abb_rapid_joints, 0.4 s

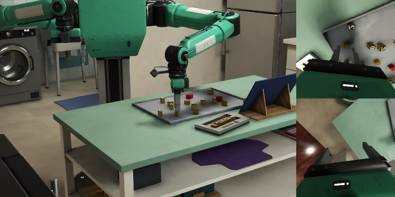R joints 96 43 -83 103 -83 99 -119, 574 -199 1100, 0 0 -100, 0 100 0, 110. L joints 86 40 -99 91 87 -79 135, 634 219 907, -1 1 -100, -99 11 1, 34. Torso joints 654. Base. Camera 2295 -88 1450, -95 11 -29, 12 99 -2
T_ROB_R: MoveAbsJ [95.8,43.0,-83.3,103.2,-83.5,99.4,-119.1], vmax, fine, tool0;
T_ROB_R: g_MoveTo 110.0;
T_ROB_L: MoveAbsJ [86.1,39.7,-98.6,90.8,86.6,-79.3,135.1], vmax, fine, tool0;
T_ROB_L: g_MoveTo 34.0;
Set_torso [654.1];
Set_base [0.0,0.0,0.0];

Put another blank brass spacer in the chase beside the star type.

T_ROB_L: MoveAbsJ [84.9,39.4,-99.2,90.3,85.8,-77.8,135.2], vmax, fine, tool0;
Set_base [0.0,0.1,0.0];
